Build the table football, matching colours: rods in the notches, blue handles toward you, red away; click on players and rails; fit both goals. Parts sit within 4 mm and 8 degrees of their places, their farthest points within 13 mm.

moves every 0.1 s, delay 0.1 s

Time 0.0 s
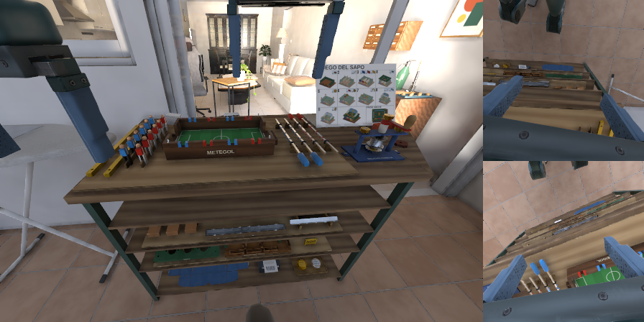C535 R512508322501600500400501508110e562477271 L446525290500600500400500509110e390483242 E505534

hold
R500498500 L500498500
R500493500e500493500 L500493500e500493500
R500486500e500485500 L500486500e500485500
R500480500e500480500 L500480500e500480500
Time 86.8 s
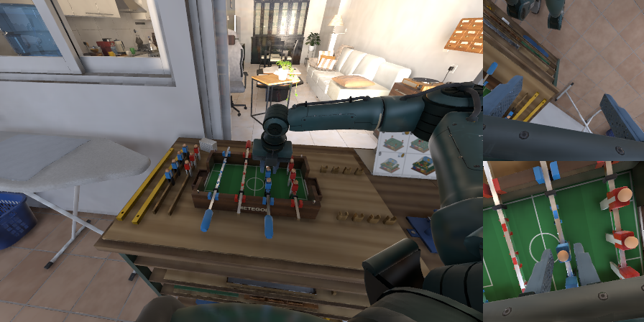C538 R520590362502597526599501489030e588526320 L423523260500600500407500463110e395482192 E478538

R469476502502500499500e473483510
R454494502503500499500
R446504502503500500500
R446505503503500500500
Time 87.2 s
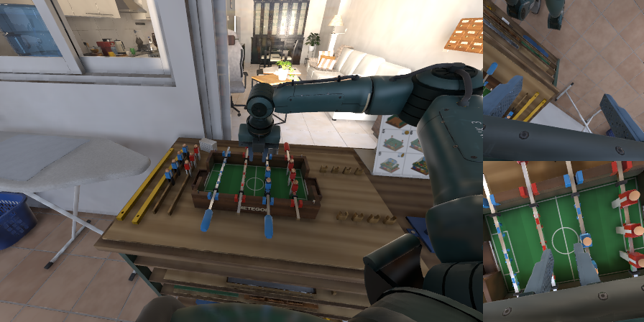C538 R506584363503596528599500489030e573521326 L423523260500600500407500463110e395481192 E478538

R447505502504500500500
R447505502504500500500e449499507
R447506502504500500500e448501504
R448505502503499500500e448505501
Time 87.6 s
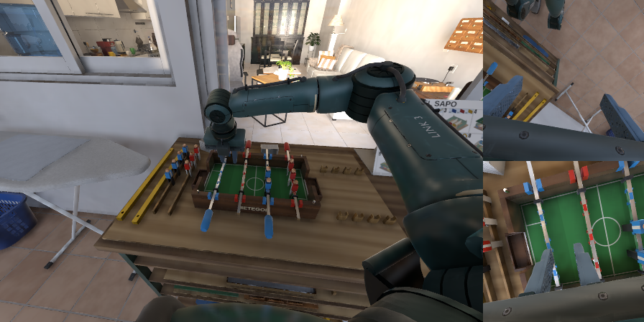C538 R480586364504594534599500488030e550522329 L423523260499600500407500463110e395481192 E478538

R447505502503499500500e448507497
R447505503504500500500e446509493
R447505503504500500500e446510488
R448505503504500500500
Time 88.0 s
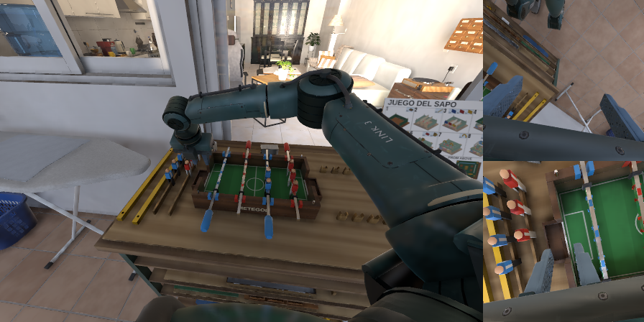C538 R459588365504593538599500489030e526526326 L423523260499600500407500463110e395482192 E478538

R450505502504500500500
R453504503504499500500
R463505503
R475505502502500500500
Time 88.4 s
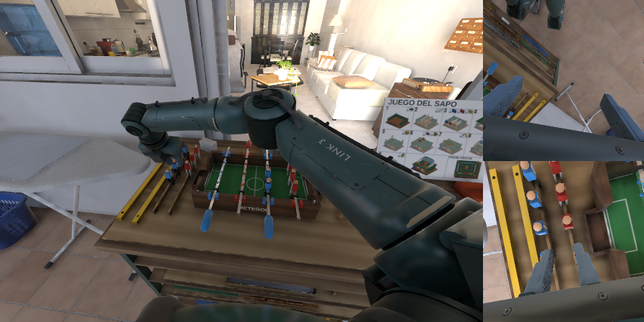C538 R438590365504591542599500489030e504533316 L423523260500600500407500463110e395481192 E478538

R488503501
R496501501
hold
hold
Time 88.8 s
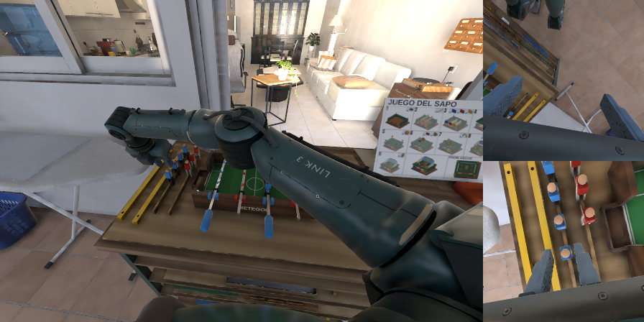C538 R433591366505590543599500489030e499535312 L423523260500600500407500463110e395481192 E478538

R501507500
R501515500501501500500
R501521500
R500522500
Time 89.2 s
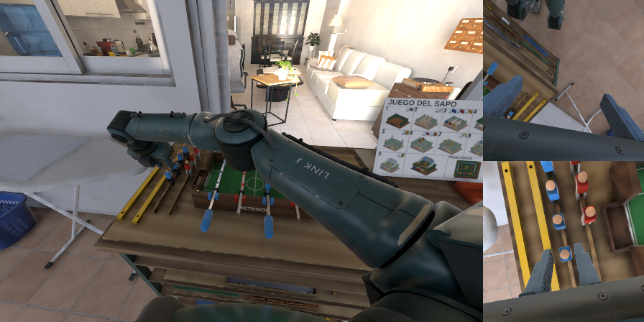C538 R433596366505590544599500488030e499538313 L423523260500600500407500463110e395482192 E478538

R500519500
R500514500
R500508500
hold
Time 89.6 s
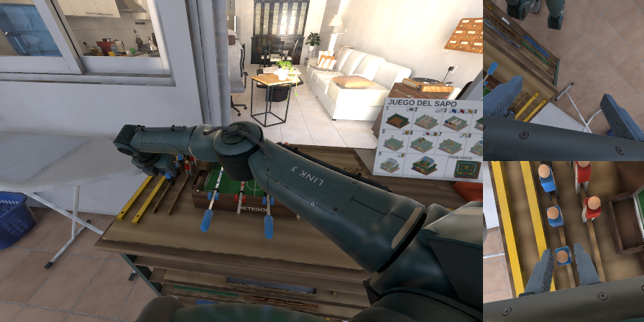C538 R434603366505590544599500488030e499542312 L423523260500600500407500463110e395482192 E478538

hold
R500500500500500500470
hold
hold
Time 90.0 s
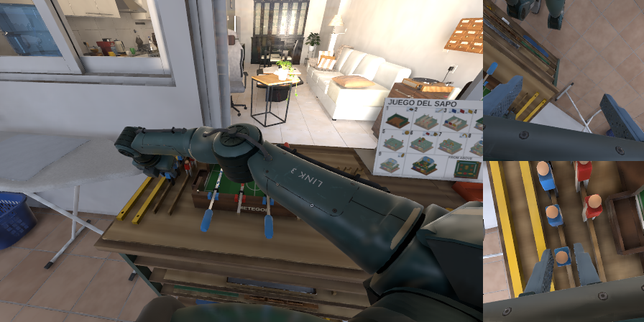C538 R433603366505590544599500488023e499542312 L423523260500600500407500463110e395482192 E478538

hold
R500498500
R501488500
R503476500e506481506 Le499500500
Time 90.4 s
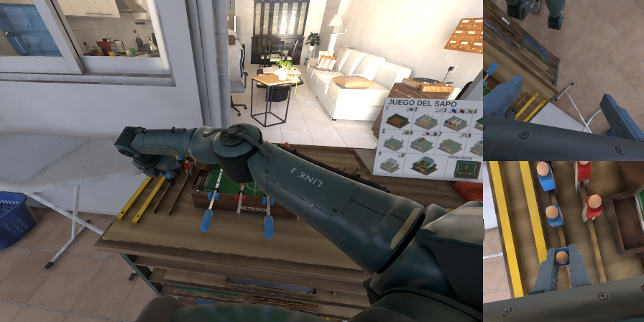C538 R433602366505590544599500488016e499541312 L423523260500600500407500463110e395482192 E478538

R512467502
R523464503
R537473505499500500500
R547485505e551477525
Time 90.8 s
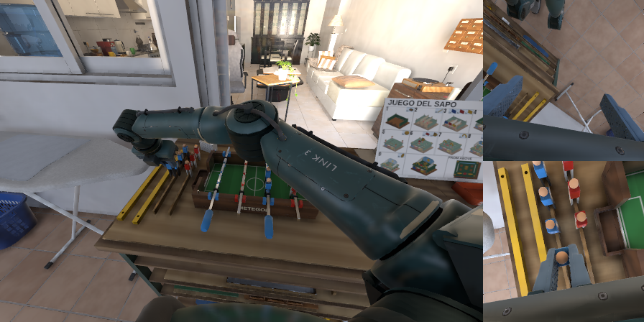C538 R441589366505590544599501488016e512529320 L423523260500600500407500463110e395482192 E478538

R552495506e554482521
R553499506e553489517
R553501506e552493513
R553501506e551492508
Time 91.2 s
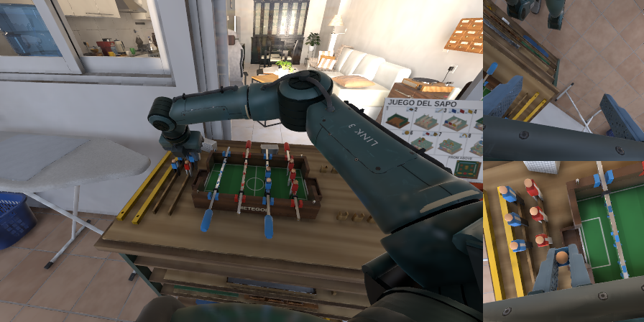C538 R463586369505590544599501488016e535523328 L423523260500600500407500463110e395482192 E478538

R553502506e551493504
R552501506
R552500506
R553500507
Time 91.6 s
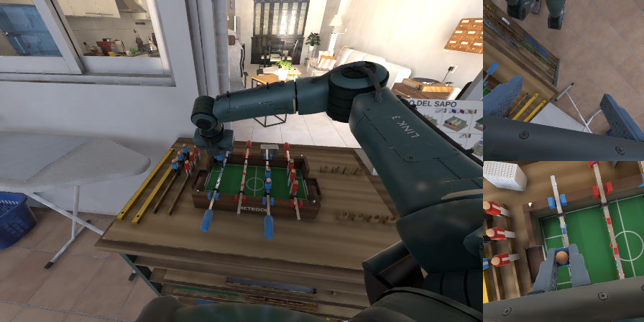C538 R486587372505590544599501488016e557522329 L423523260500600500407500463110e395482192 E478538

R553500507
R552501506e545500489
R550501506e543499486
R547500505
